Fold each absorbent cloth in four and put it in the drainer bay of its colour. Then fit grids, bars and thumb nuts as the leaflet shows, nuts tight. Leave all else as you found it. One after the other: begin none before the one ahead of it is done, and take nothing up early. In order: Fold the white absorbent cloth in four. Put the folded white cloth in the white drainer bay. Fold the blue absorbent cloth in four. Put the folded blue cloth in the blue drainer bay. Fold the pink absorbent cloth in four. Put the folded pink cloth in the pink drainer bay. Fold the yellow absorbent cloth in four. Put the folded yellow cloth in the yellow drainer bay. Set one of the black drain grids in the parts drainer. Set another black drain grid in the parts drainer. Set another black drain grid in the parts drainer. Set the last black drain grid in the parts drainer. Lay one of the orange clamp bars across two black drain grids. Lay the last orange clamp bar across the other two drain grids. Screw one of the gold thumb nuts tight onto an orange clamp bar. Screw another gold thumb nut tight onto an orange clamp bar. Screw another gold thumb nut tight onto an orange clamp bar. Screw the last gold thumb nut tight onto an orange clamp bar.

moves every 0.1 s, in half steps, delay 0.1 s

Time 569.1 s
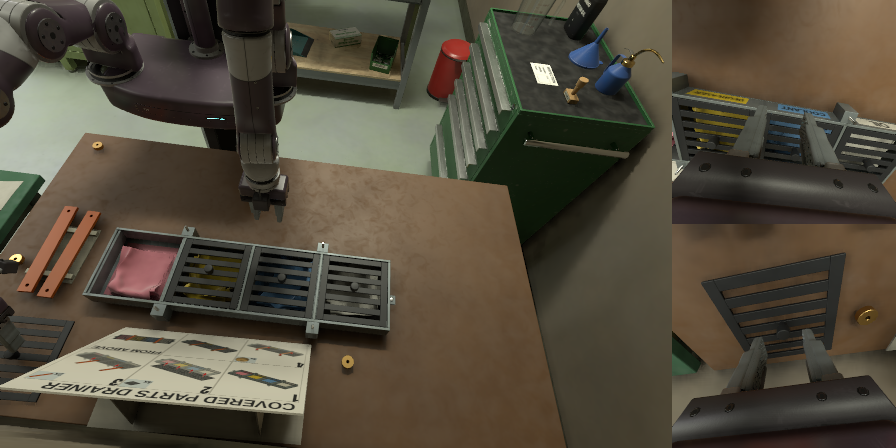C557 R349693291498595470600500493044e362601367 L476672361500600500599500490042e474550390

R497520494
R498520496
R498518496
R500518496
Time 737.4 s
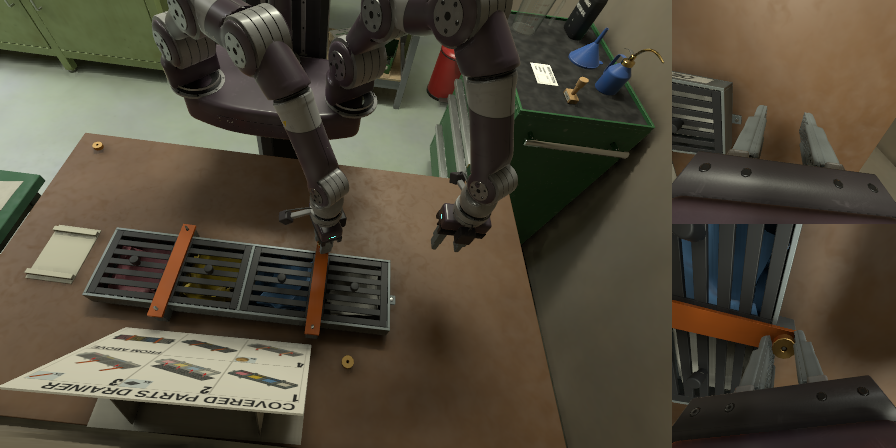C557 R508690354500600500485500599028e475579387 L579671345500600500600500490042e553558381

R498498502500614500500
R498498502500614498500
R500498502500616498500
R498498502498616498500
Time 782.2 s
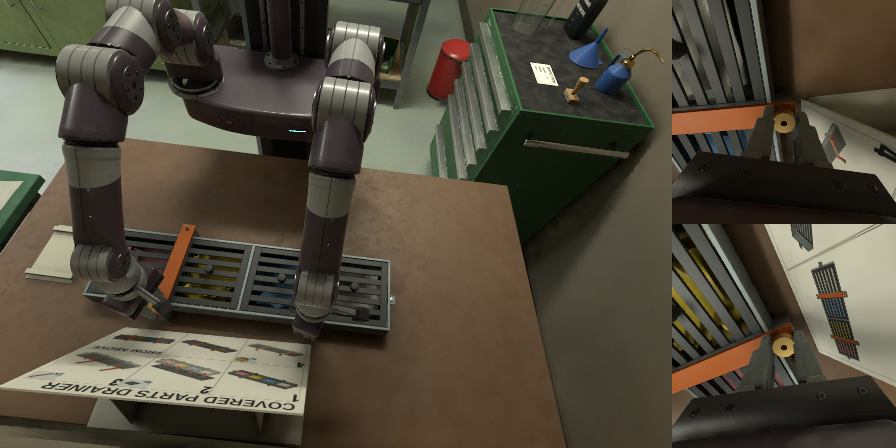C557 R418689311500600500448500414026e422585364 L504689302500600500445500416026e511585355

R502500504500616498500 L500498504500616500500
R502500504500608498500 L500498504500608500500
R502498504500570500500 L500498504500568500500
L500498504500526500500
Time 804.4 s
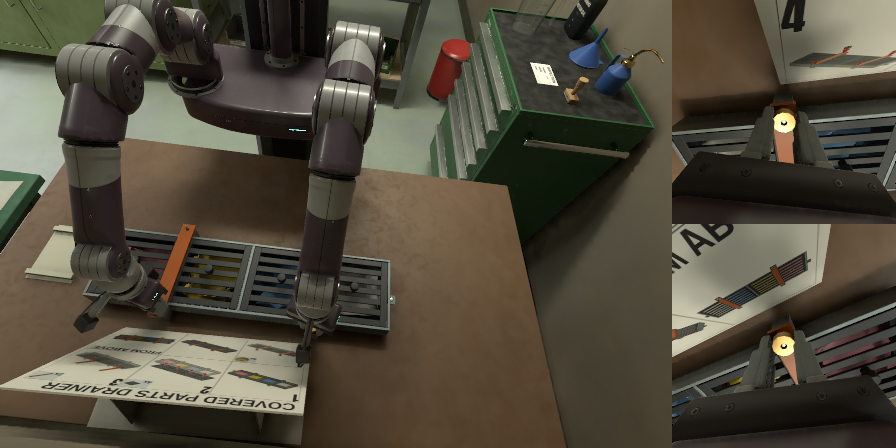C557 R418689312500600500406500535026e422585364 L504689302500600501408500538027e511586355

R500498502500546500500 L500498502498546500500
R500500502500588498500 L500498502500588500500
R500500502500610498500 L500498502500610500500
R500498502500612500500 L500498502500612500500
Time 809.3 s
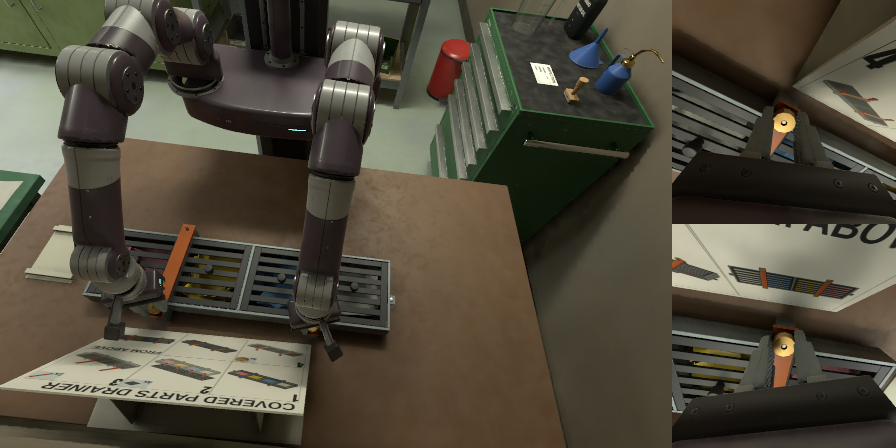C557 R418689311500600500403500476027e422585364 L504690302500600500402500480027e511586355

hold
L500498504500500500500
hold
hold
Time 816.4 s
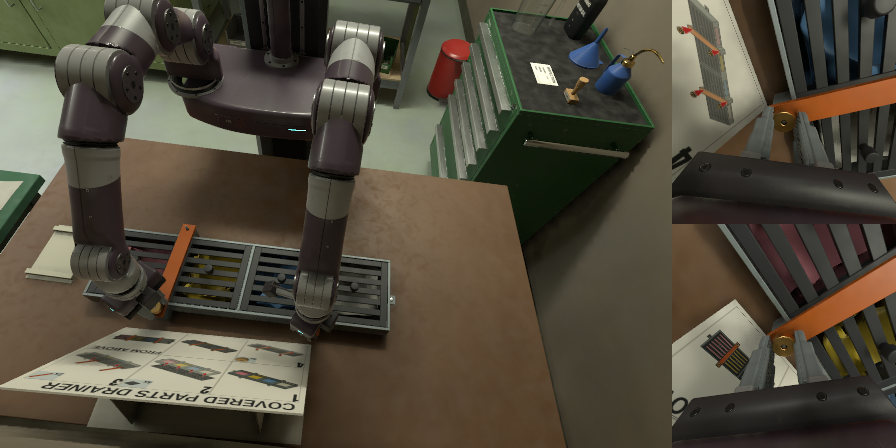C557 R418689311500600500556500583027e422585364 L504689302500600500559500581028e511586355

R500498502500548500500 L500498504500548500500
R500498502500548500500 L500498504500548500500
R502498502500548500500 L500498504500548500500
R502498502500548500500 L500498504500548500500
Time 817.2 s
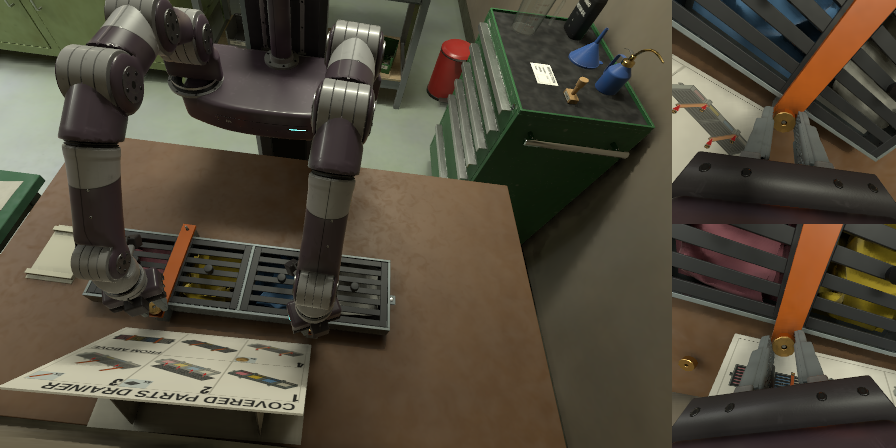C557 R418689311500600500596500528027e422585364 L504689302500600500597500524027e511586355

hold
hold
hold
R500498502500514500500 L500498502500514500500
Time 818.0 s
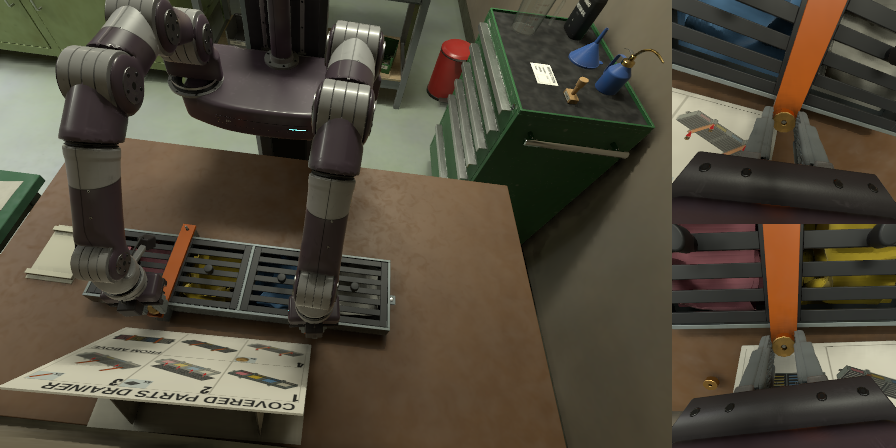C557 R418690311500600500600500500027e422585364 L504689302500600500600500496027e511586355

hold
hold
R500496502500502500504 L500498502500502500504
hold
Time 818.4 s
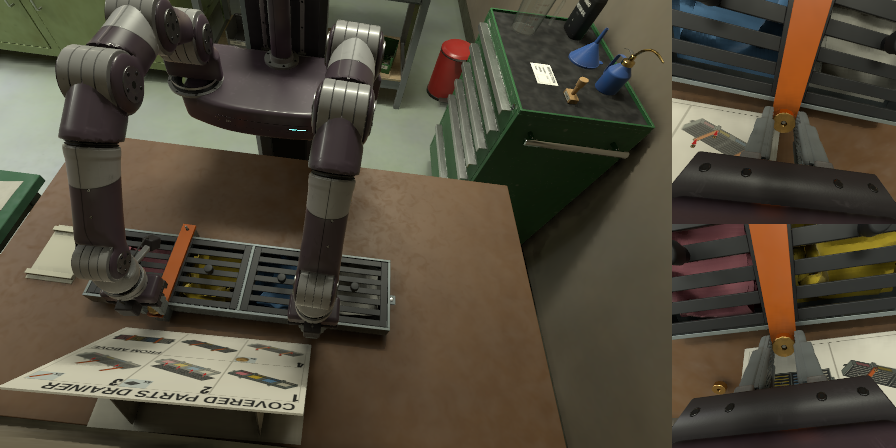C557 R418690311500600500600500496027e422585364 L504689302500600500600500492027e511586355

R500496502500500500515 L500498502500500500515
hold
R500496504 L500496502
R500480504 L500478502
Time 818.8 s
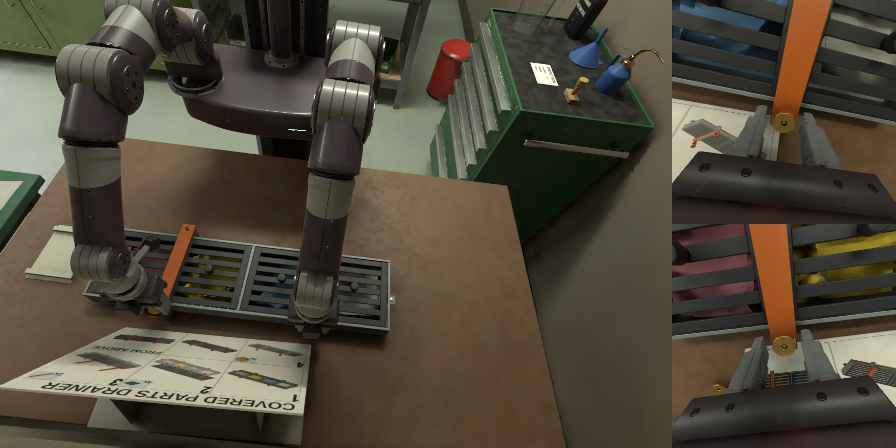C557 R418689311500600500600500496042e422585364 L504689302500600500600500492042e511586355

R500462502 L500460502
R500450502 L500450504
R500454504 L502454504
R500470504 L502470502
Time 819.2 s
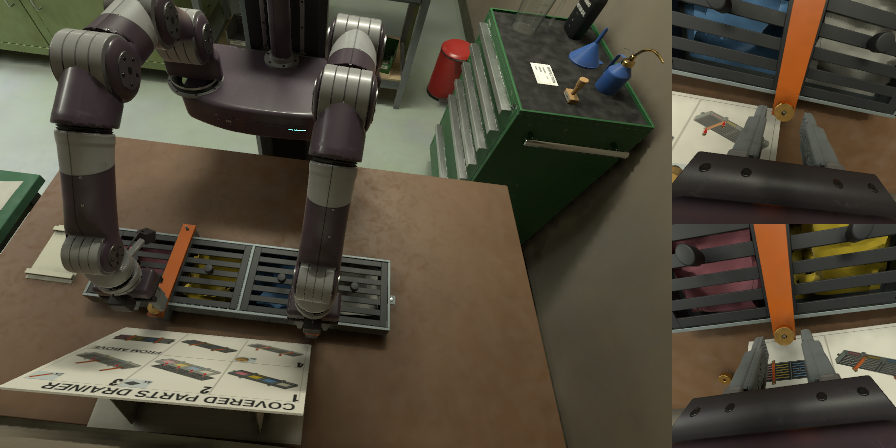C557 R418681311500600500600500496042e422578366 L504681302500600500600500492042e511580357

R500488502 L500490502500500500500
hold
hold
R468492505496502500500 L512486523
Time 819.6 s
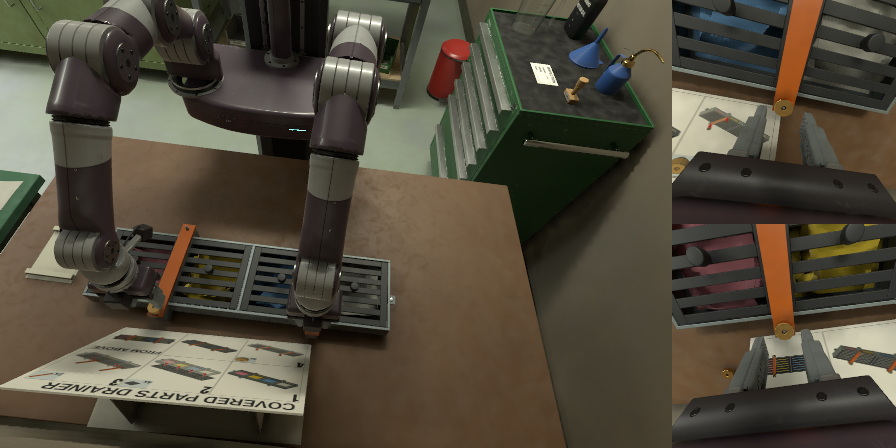C557 R418679311500600500600500496042e422578366 L504680302500600500600500492042e511579357

R436486508494504501500 L526474542500502500500
R423486509492504501500 L531468551
R424490507492504501500 L531470553500502500500
R432492505492504501500 L533476551
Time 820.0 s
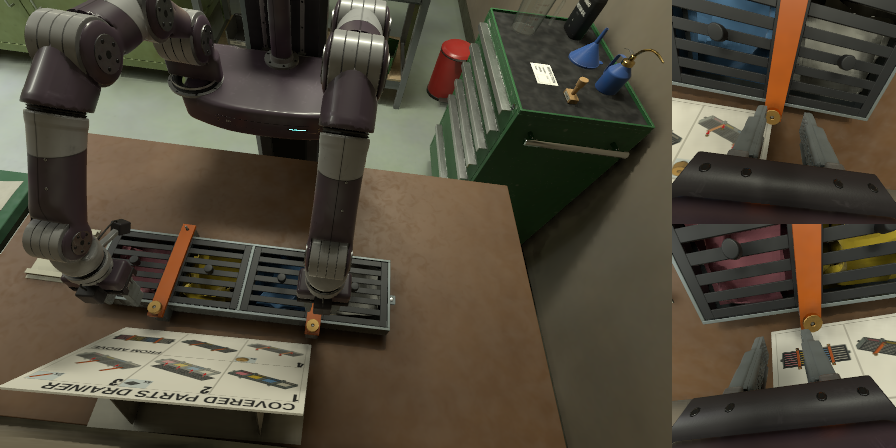C557 R404677312500600495600500493042e414575369 L509674311500600499600500491042e514569363

R436494502490504501500 L537480551
R442496504490502501500 L539484552
R448498503492502503500 L539486554
R454498498492502503500 L541488554
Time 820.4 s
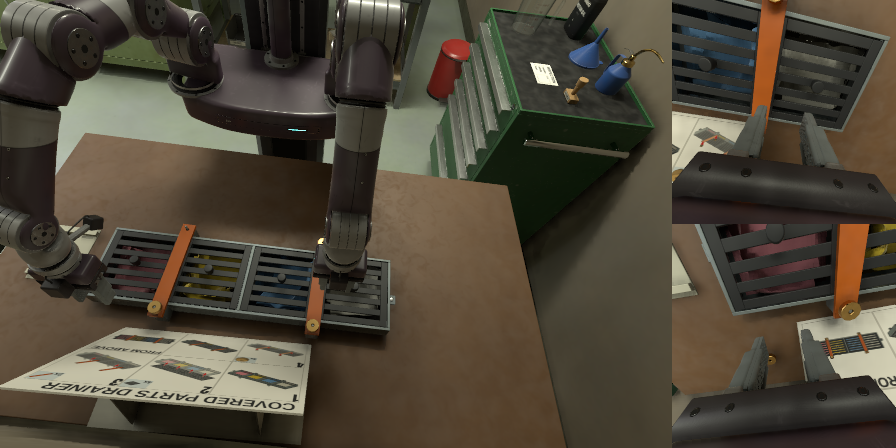C557 R391677312499599489600500491042e407575371 L517671321500600499600500491042e519561370

R455502492490502503500 L543490554
R459506488490500501500 L545490554
R460512484490500501500 L545492554
R464514479490500501500 L546492556
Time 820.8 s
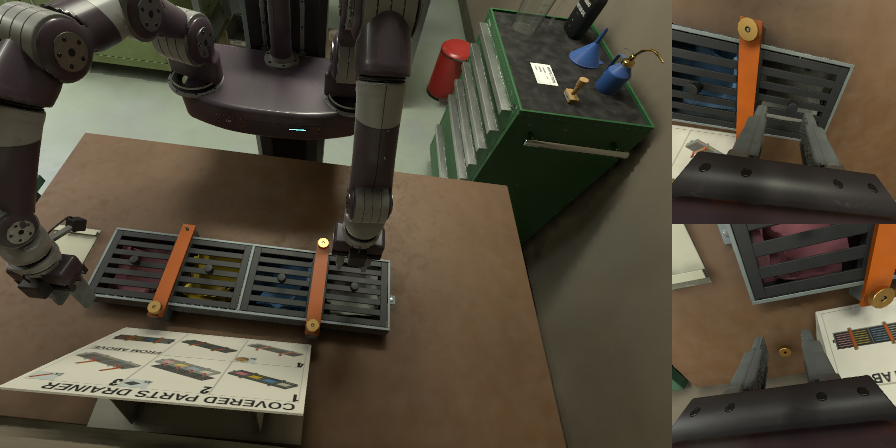C557 R382678309499598482600500490042e402578371 L525669332500600499600500490042e524556376

R465520475490500503500 L548494556
R471522473490500503500 L550496555
R477522472490500501500 L547498552
R486512481 L531498533
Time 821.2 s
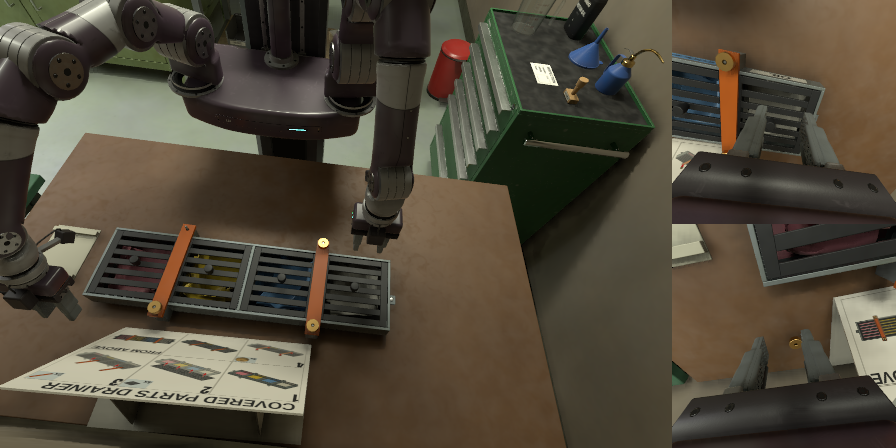C557 R376683304498597476600500490042e399585369 L535668343500600499600500491042e529552382

R495504494 L511498515
hold
hold
hold
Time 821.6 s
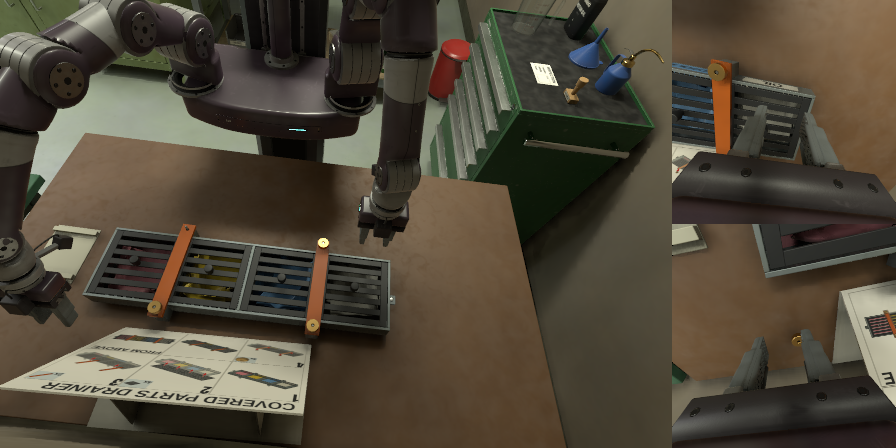C557 R375684303498597475600500490042e398586369 L536668345500600500600500491042e529551383

L502498502
R502496502
L504498502
R502498502
hold
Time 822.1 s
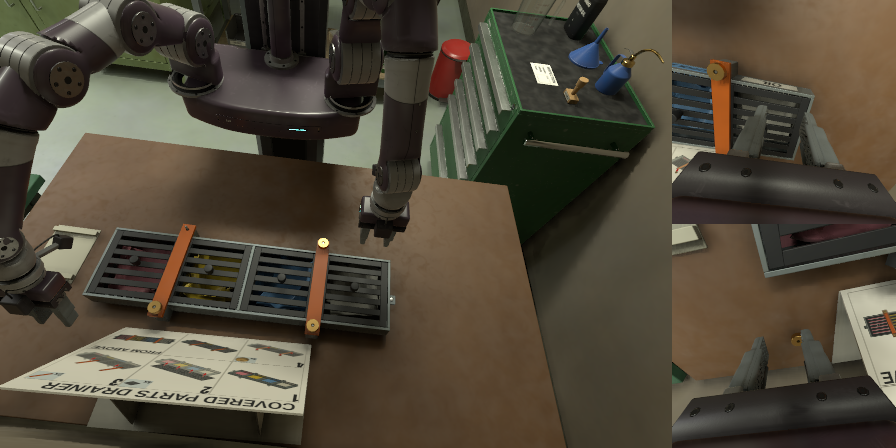C557 R375684303498597475600500490042e398586369 L537668345500600500600500491042e530551383

hold
hold
R504504483
R509510467
R510516461
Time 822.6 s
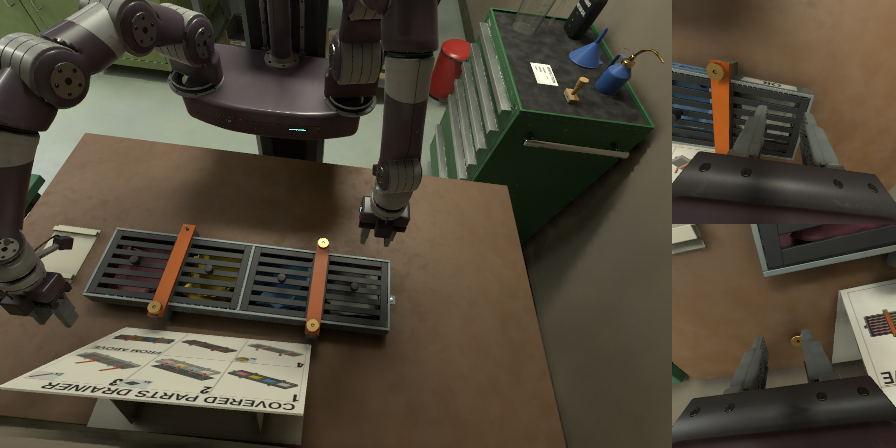C557 R376685300498597475600500490042e399590367 L537668345500600500600500491042e530551383

R508516463
R507516469
R506516475
R504518482
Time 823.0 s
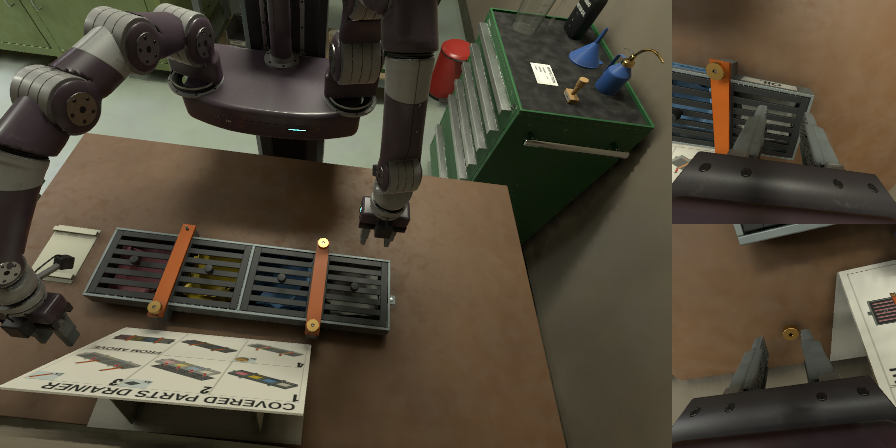C557 R378689292498597476600500490042e400599363 L537668345500600500600500491042e530551383

R504518483
R503520486
R503522488
R503522492
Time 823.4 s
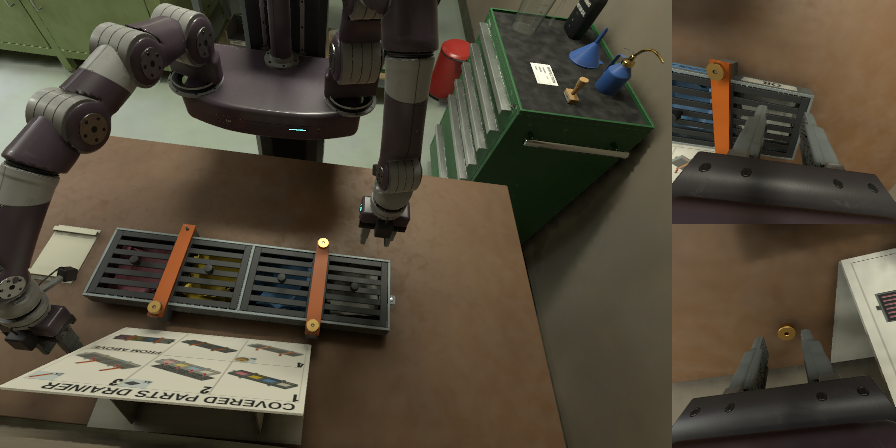C557 R378693289498597476600500490042e400608362 L537668345500600500600500491042e530551383

R502520496
hold
R500502500
hold
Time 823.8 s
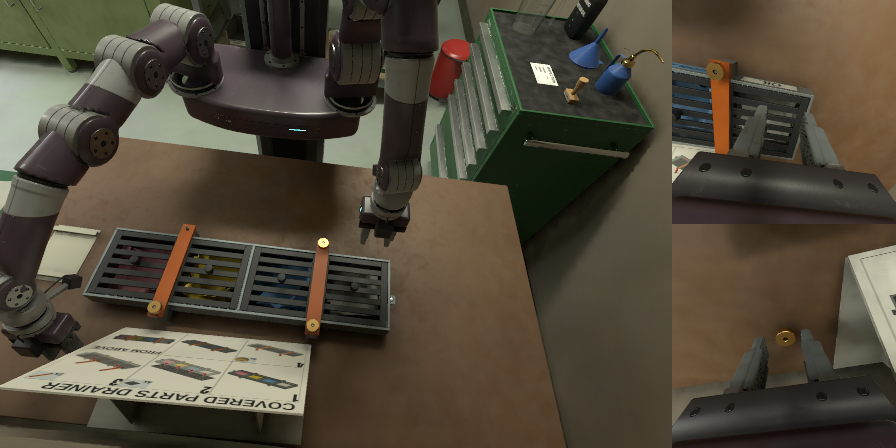C557 R379697287498597475600500491042e400612362 L537668345500600500600500491042e530551383

hold
R502502500500500502503
R502508498
R502512496500500500495
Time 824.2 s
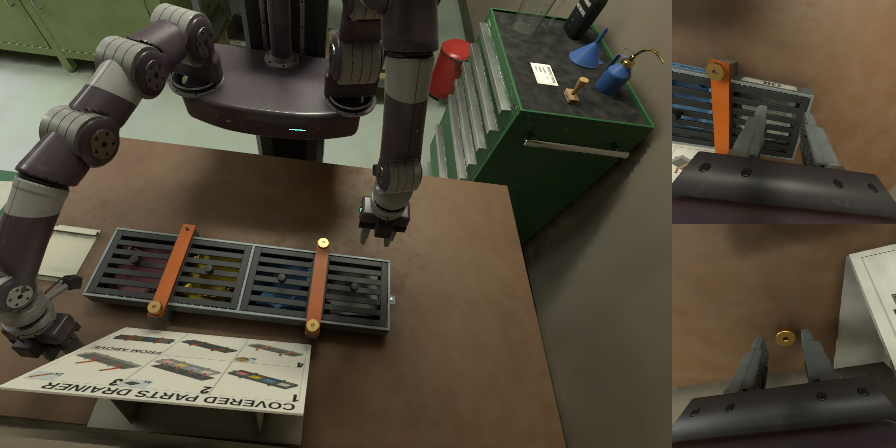C557 R379698287497597475600500491045e401614362 L537668345500600500600500491042e530551383

R502512496
R502512498
R502512500
R500510500
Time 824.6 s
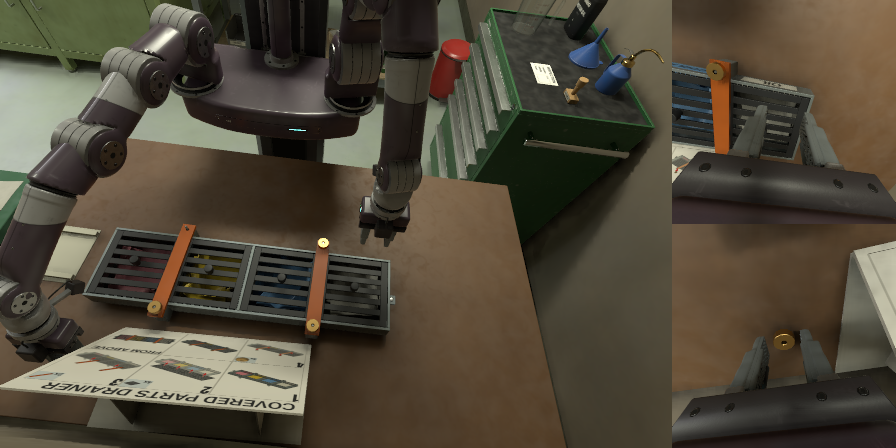C557 R379700286498597476600500491040e401621362 L537668345500600500600500491042e530551383

R500510500
hold
hold
hold
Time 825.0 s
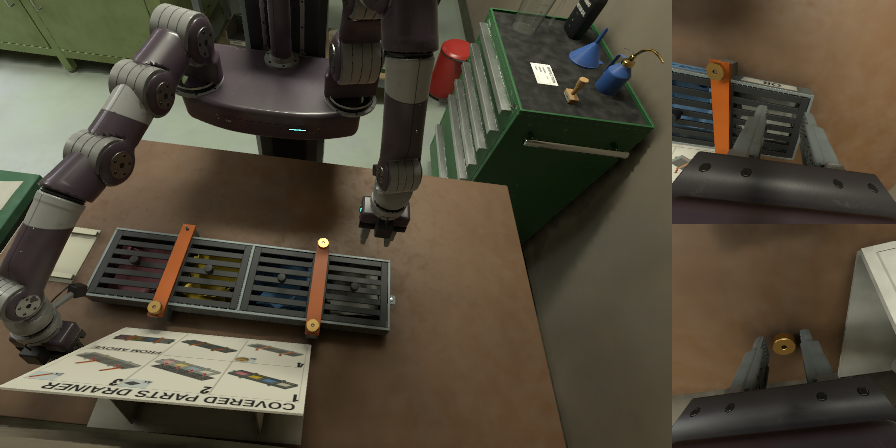C557 R379703285498597475600500491040e401626362 L537668345500600500600500491042e530551383

R500498504500500500497
R500498504500500500507
R500498504500500500482
R502498504
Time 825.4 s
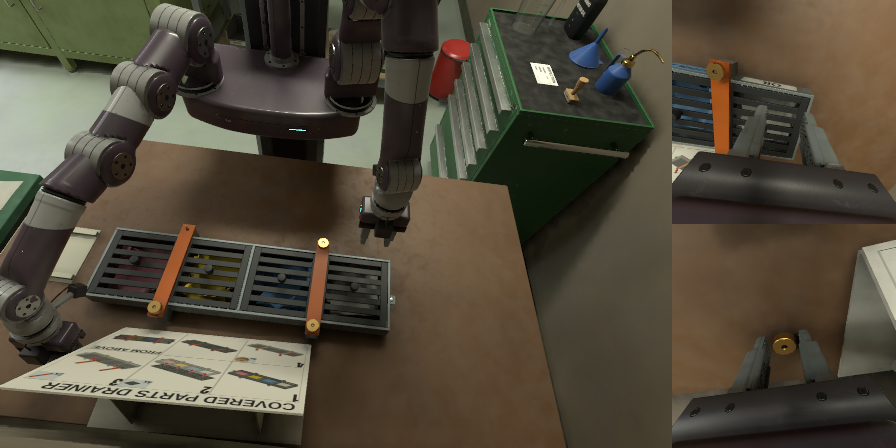C557 R379703285498597475600500491027e401627363 L537668345500600500600500491042e530551383

Re502494500
hold
hold
R500496504500500500490
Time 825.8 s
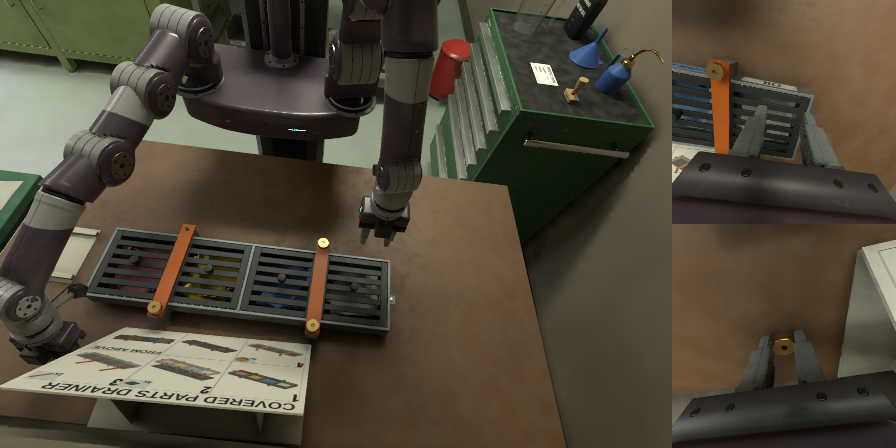C557 R379703285498597475600500491027e401626362 L537668345500600500600500491042e530551383

hold
hold
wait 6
Re502486498
R501496506e500484498
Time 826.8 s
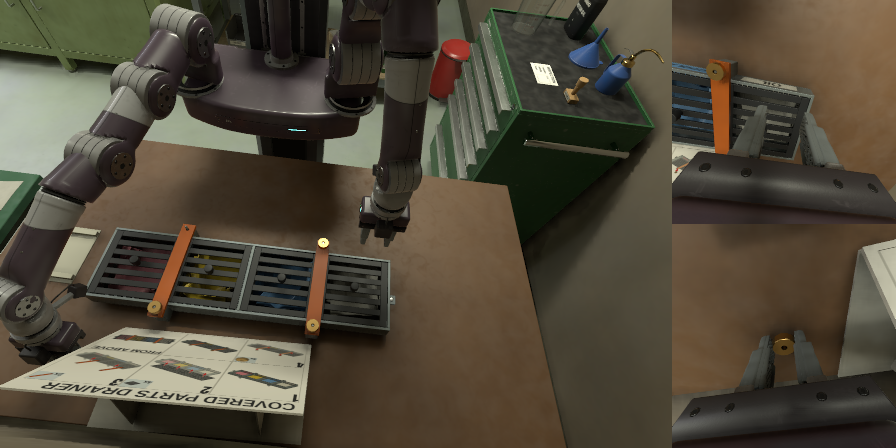C557 R379703285498597475600500491027e401626362 L537668345500600500600500491042e530551383

Re500492500
hold
hold
R502486504
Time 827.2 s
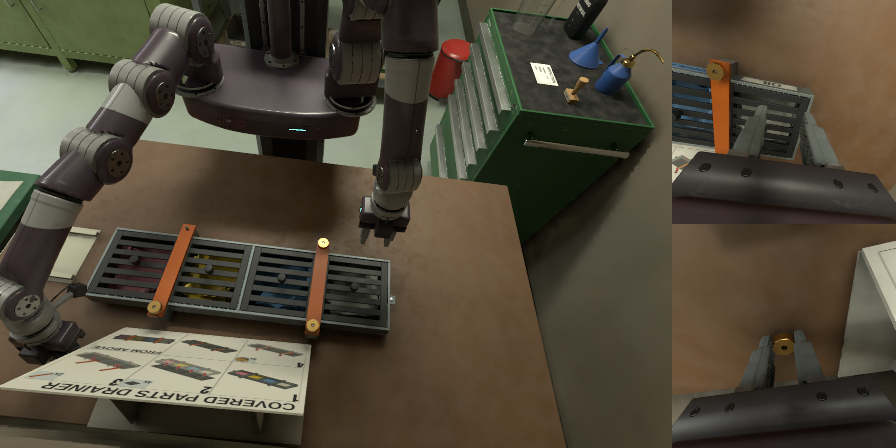C557 R379703285498597475600500491027e401624362 L537668345500600500600500491042e530551383

R503474508
R503466510
R502462516
R500456524
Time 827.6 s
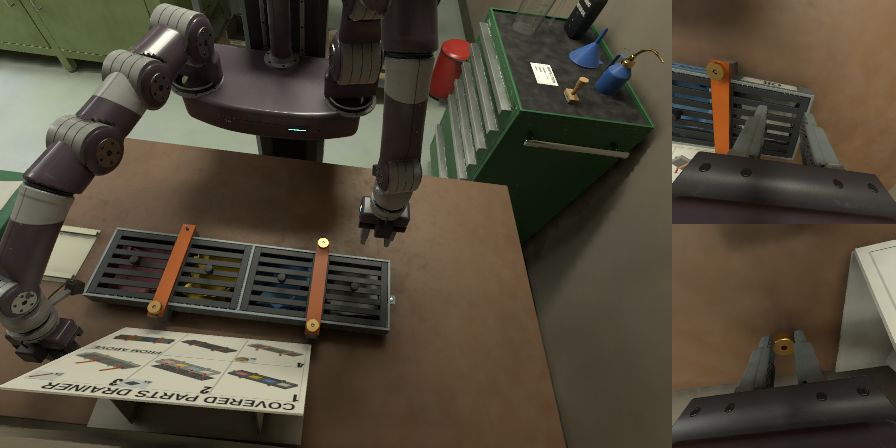C557 R379698286497597475600500491027e401611361 L537668345500600500600500491042e530551383

R499450532
R498446546
R500444558
R500450566
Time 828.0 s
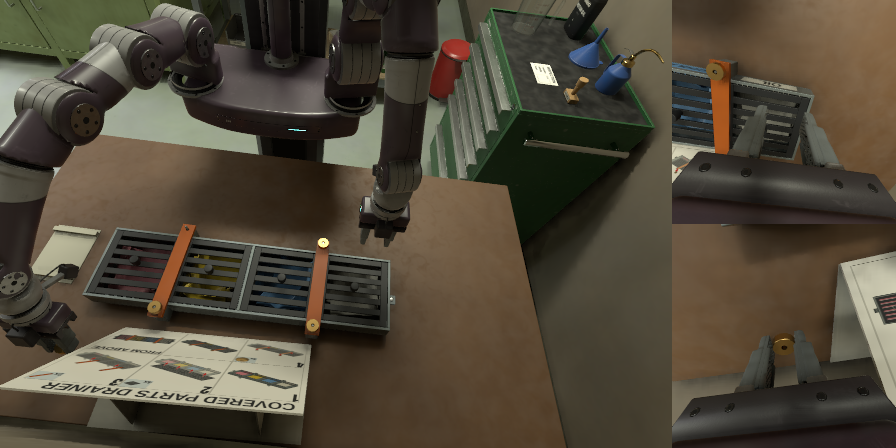C557 R378688294497597475600500490027e400590364 L537668345500600500600500491042e530551383

R503458568
R507468570
R513476571
R521482574
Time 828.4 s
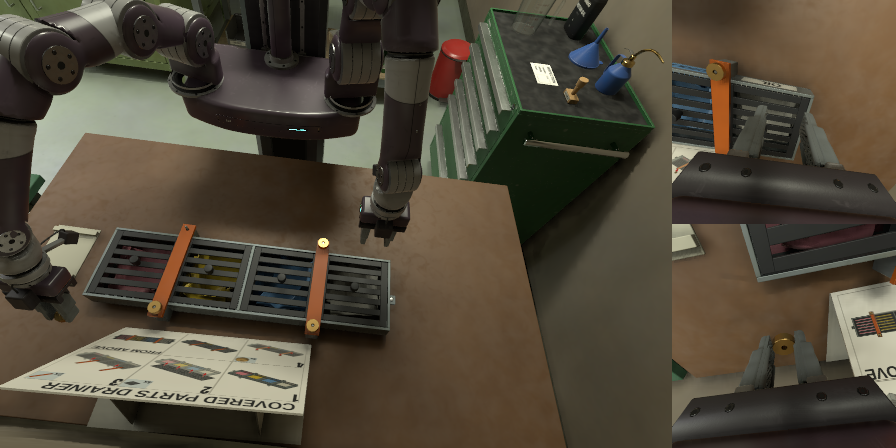C557 R379680308497597475600500490027e400575371 L537668345500600500600500491042e530551383

R528484578
R534486581
R536490583
R538494577
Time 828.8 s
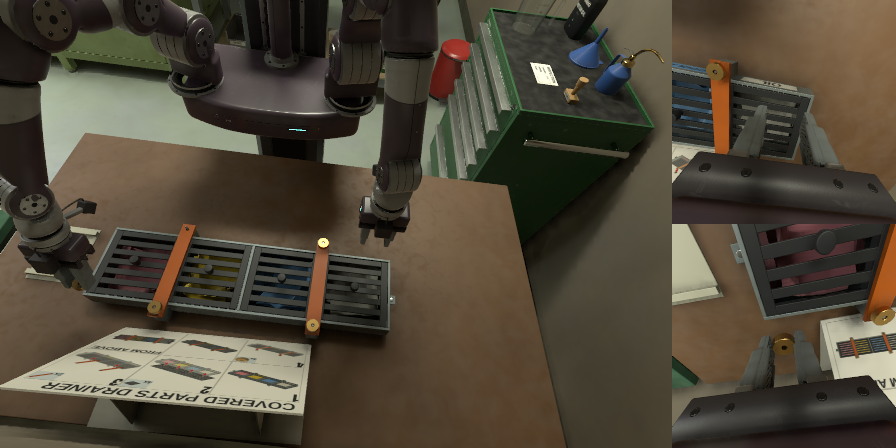C557 R385677324497597475600501490027e403564378 L537668345500600500600500491042e530551383

R537496573500500498500
R537498569
R539500567
R542500562
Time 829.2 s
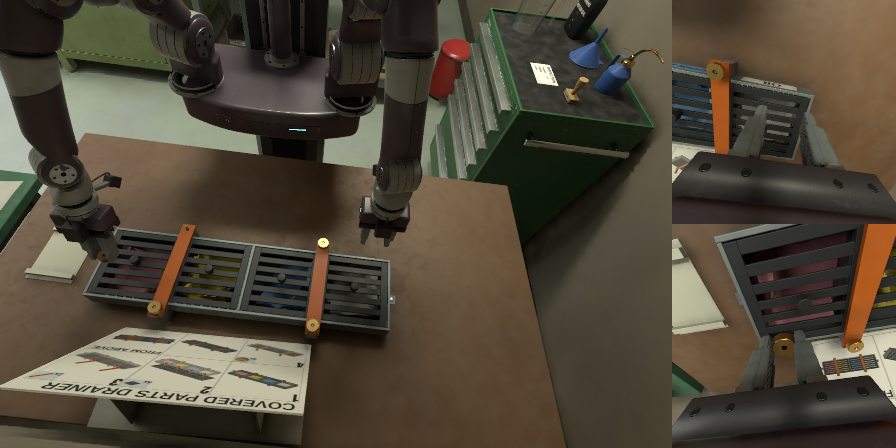C557 R392676339497597475599500490027e407558386 L537668345500600500600500491042e530551383

R544500560
R546502560
R548504558
R551506553
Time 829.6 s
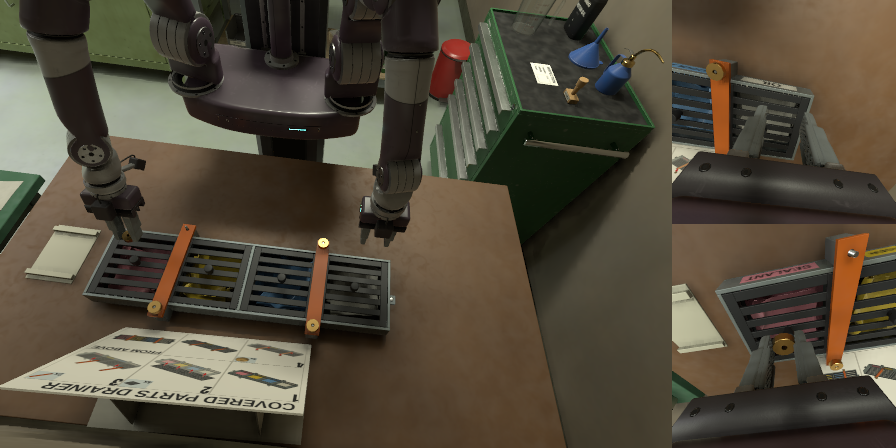C557 R401676351497597475599501490027e413557395 L537668345500600500600500491042e530551383

R549506548
R531504529
R511500513
hold
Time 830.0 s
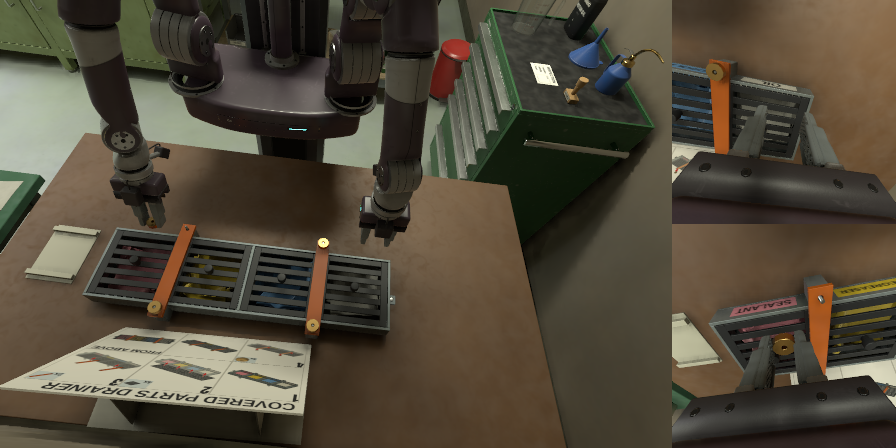C557 R409677359497597475599501490027e418558401 L537668345500600500600500491042e530551383

hold
hold
hold
R500498502
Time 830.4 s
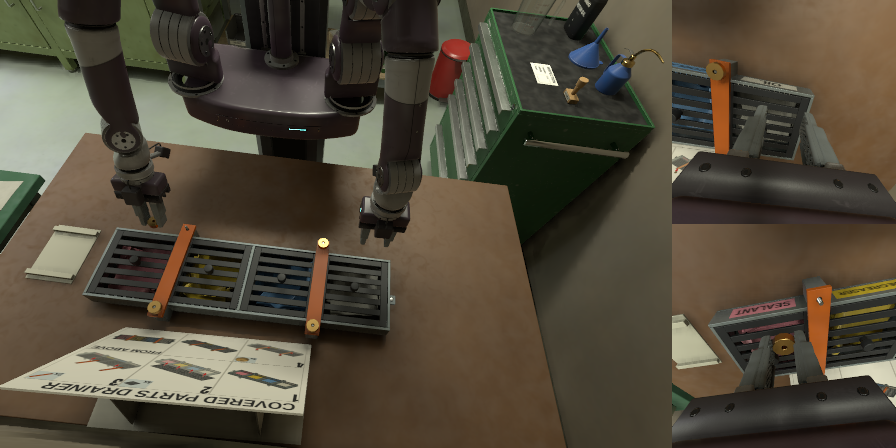C557 R409678359497597475599500490027e418558401 L537668345500600500600500491042e530551383

hold
hold
R500500502500484500500
R500498502500468500500
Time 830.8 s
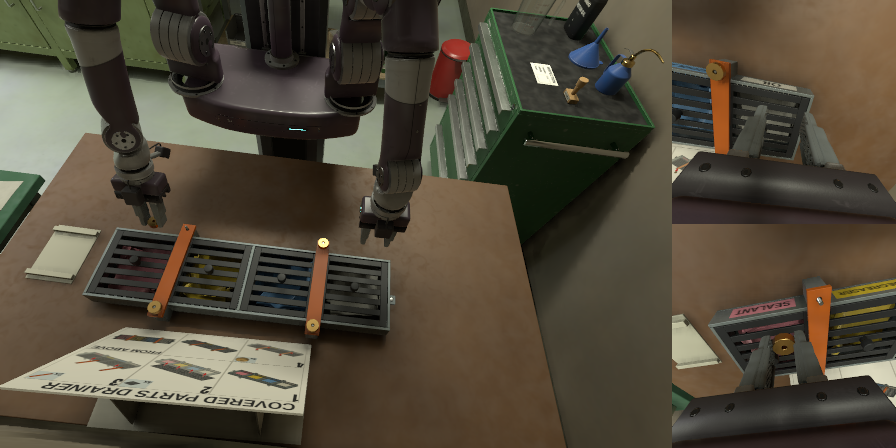C557 R409678359498597475600500494027e417558401 L537668345500600500600500491042e530551383

R502496502498462500500
R502498504500462500500
R505498506500462500500
R506498503500462500500e494506505
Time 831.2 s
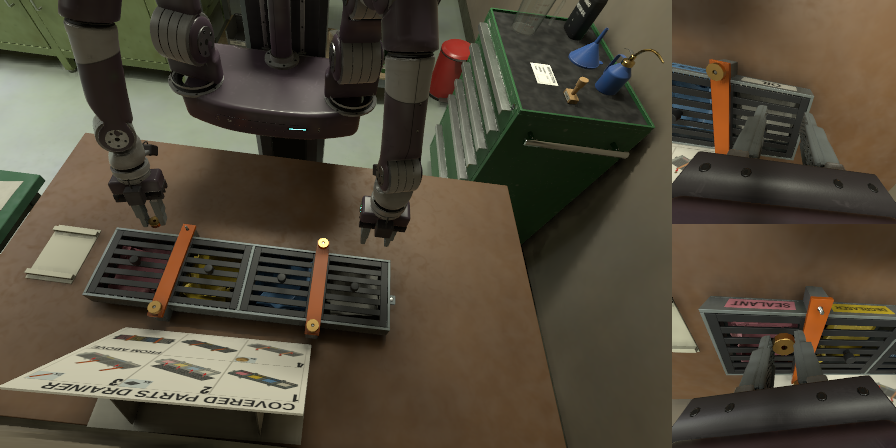C557 R410678359506597476598500522027e417561405 L537668345500600500600500491042e530551383

R506498503500462500500
R509500505500462500500e493502495
R511500505498462500500e495500492
R511498505498462500500
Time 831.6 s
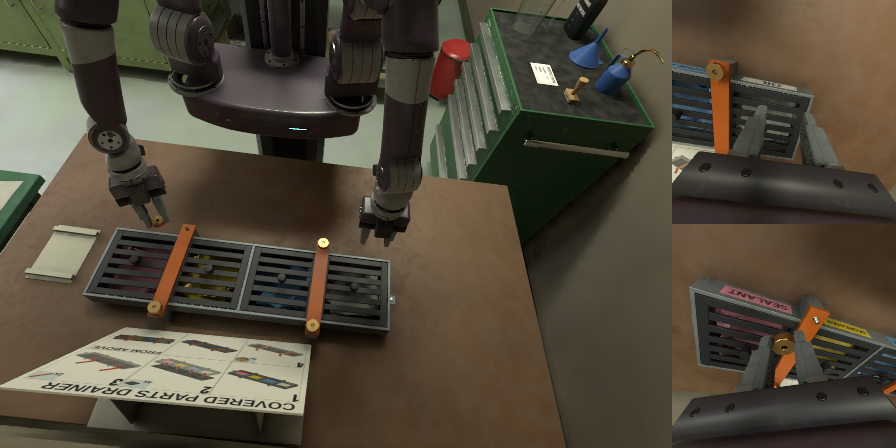C557 R411678360512597478588500548027e415561404 L537668345500600500600500491042e530551382

R511498505500464500500
R511498507500464500500
R511500505500462502500
R511500505500462500500
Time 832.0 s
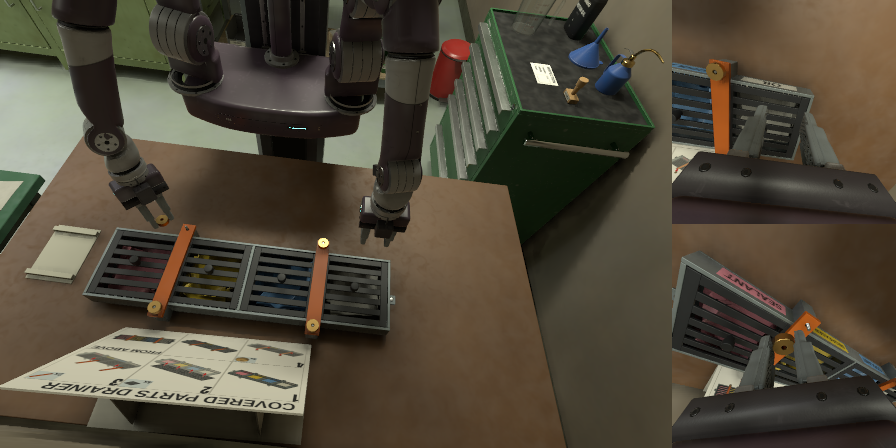C557 R414678360517597482571500570027e415562404 L537668345500600500600500491042e530551382

R513498505500462500500
R513498507500462500500
R513498507500462500500
R513498507500462500500
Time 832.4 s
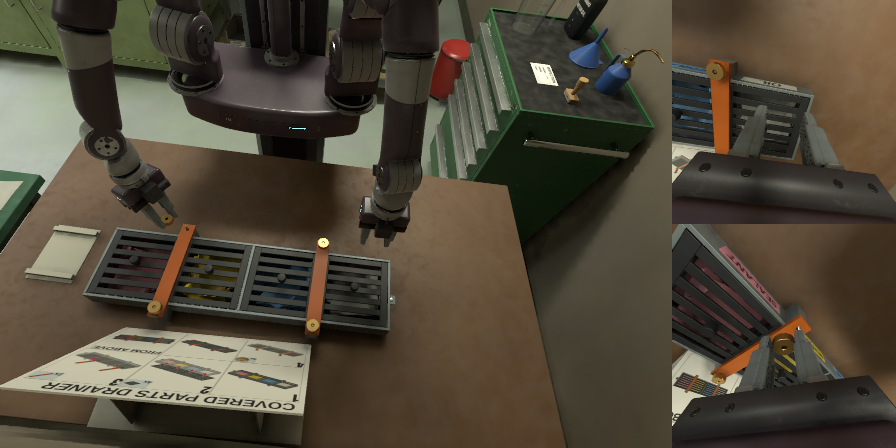C557 R416678361522597488549500587027e415563403 L537668345500600500600500491042e530551382

R513500507500462500500
R513500505498462500500
R511500505500464500500
R511498505500464500500
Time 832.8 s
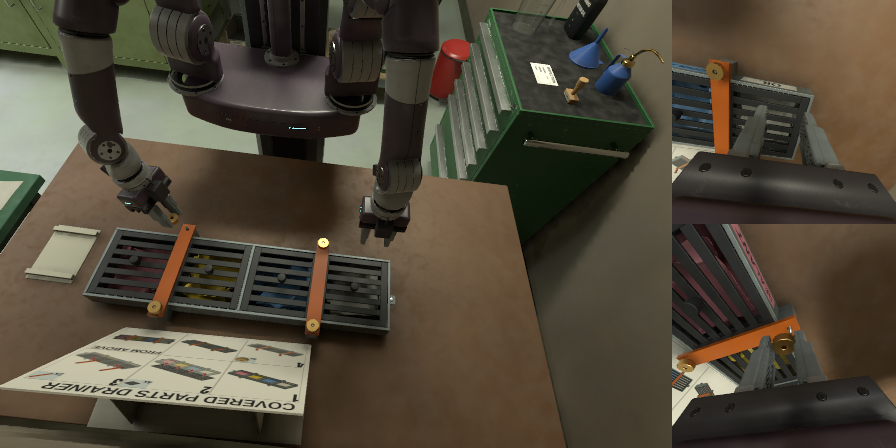C557 R419678362524597494523500597027e416564401 L537668345500600500600500491042e530551382

R511498505500462500500
R511498505500462500500
R509498505500462500500
R509498505500462500500
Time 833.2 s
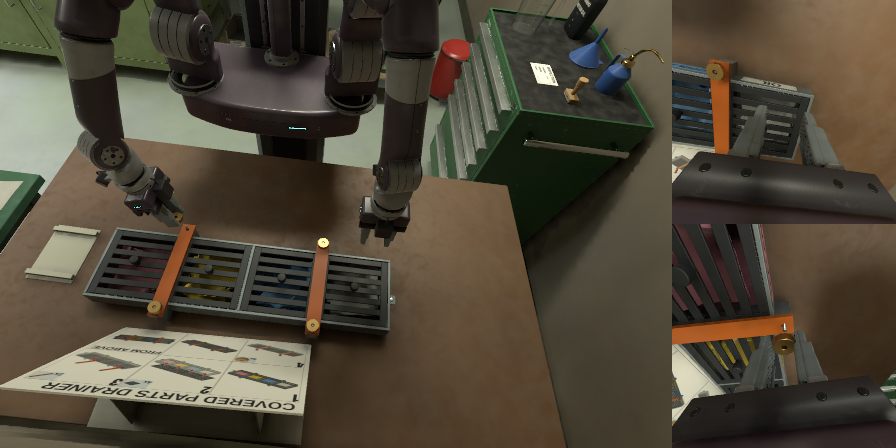C557 R421678363525597501495500600027e417565399 L537668345500600500600500491042e530551382

R509500505500462500500
R506500503500462500500
R504498504498462500500
R504498504498464500500
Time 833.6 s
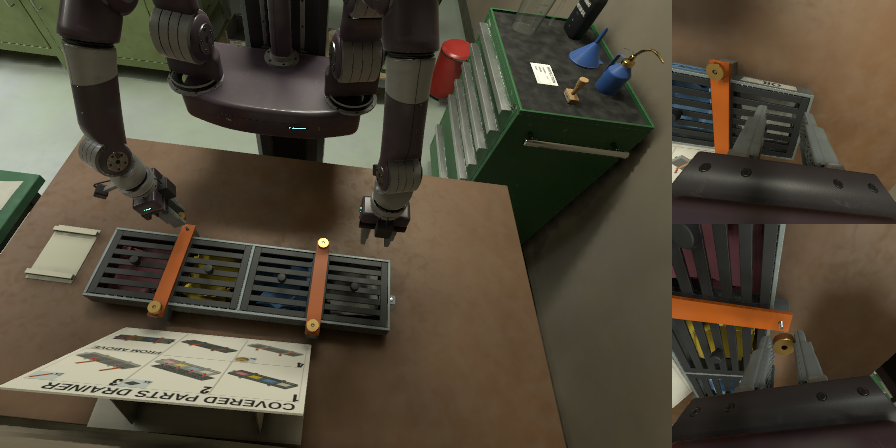C557 R422678363524597508468500595027e418566397 L537668345500600500600500491042e530551382

R502498504500464500500
R502498502500462500500
R500498502500462500500
R500498502500462500500
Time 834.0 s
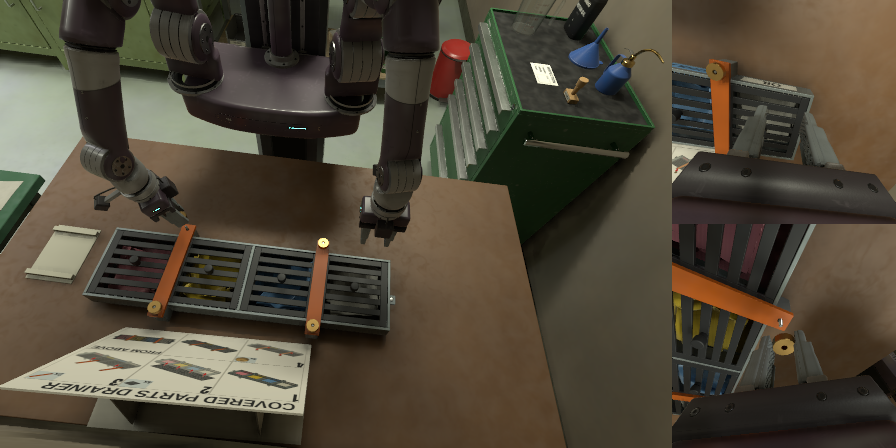C557 R423678363521597514443500582027e419566396 L537668345500600500600500491042e530551382

R500498502500462500500
R498498502500462502500
R498498502500462502500
R500498502500462500500
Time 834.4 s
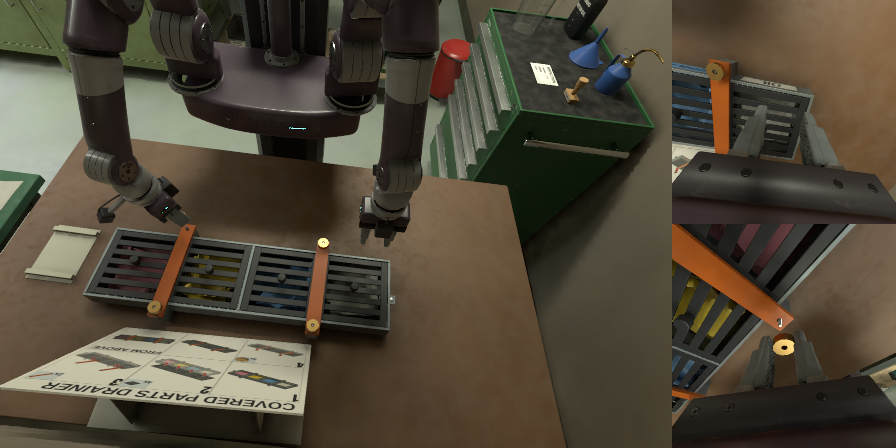C557 R423678363516597520423500563027e420567394 L537668345500600500600500491042e530551382

R500498502500462500500
R500498502500466500500
R500498502500478500500
hold
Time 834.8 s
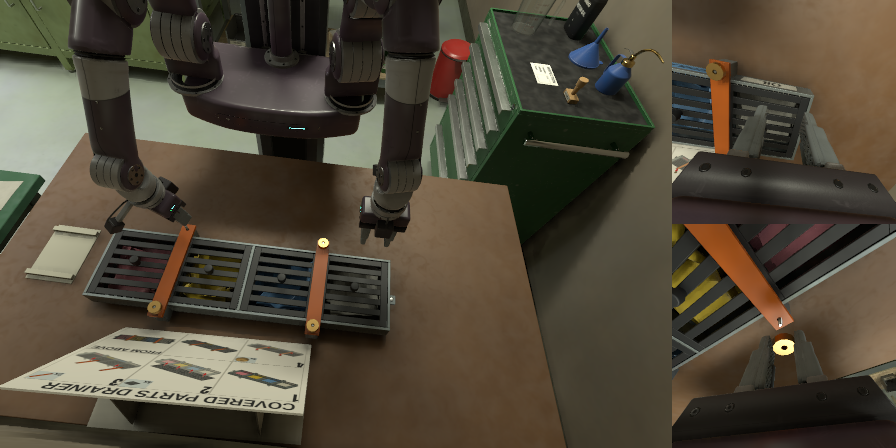C557 R423678363511597523410500544027e422568393 L537668345500600500600500491042e530551382

hold
R500504502
R500510502
R502512500
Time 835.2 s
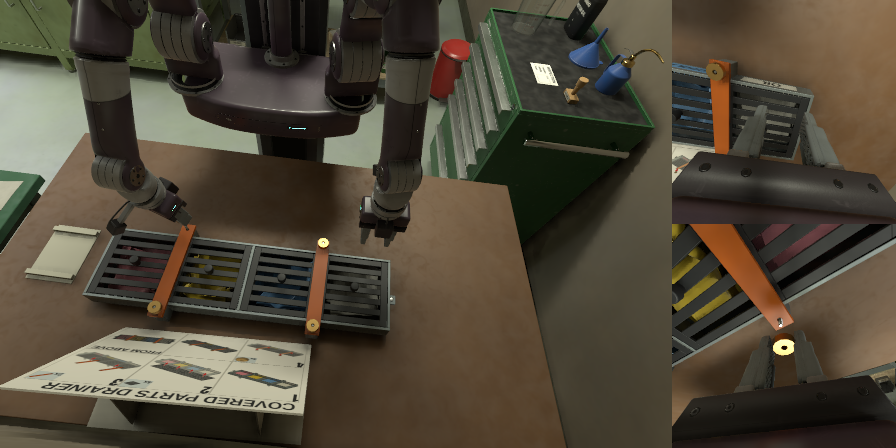C557 R423679363511597523410500544027e421568392 L537668345500600500600500491042e530551382

R502510500
R502510502
R502510502
R502510502
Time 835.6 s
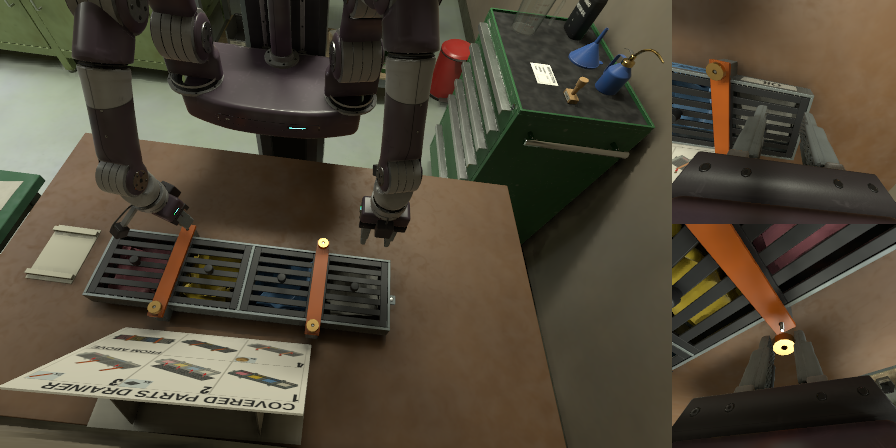C557 R423682363511597523410500544027e422570391 L537668345500600500600500491042e530551382

R500510500
R500508502
R500506502
R500504502
